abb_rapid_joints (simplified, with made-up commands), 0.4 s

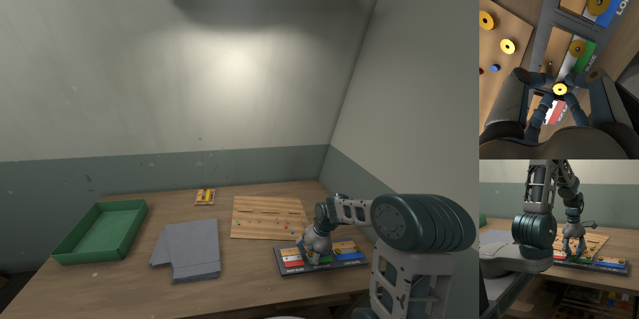R joints 87 -80 16 128 0 36 -163, 372 -205 59, 0 0 -100, -91 42 0, 34, tips 0 -26 157, 26 0 157, 0 27 157, -27 0 157. Torso joints 578. Base. Camera 29 152 773, 85 -10 -52, -12 -99 0
MoveAbsJ [87.0,-79.7,16.4,127.5,-0.1,36.1,-162.5], v10, fine, tool0;
g_MoveTo 34.1;
Set_thumb [0.0,-26.5,156.9];
Set_index [26.5,0.0,157.2];
Set_middle [0.0,26.6,157.0];
Set_ring [-26.7,0.0,157.1];
Set_torso [577.5];
Set_base [0.0,0.0,0.0];

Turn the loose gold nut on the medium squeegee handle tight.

MoveAbsJ [87.2,-79.7,16.2,127.8,-0.1,35.9,-162.0], v10, fine, tool0;
g_MoveTo 29.2;
Set_thumb [0.0,-22.5,156.8];
Set_index [22.5,0.0,157.2];
Set_middle [0.0,22.6,156.9];
Set_ring [-22.7,0.0,157.1];
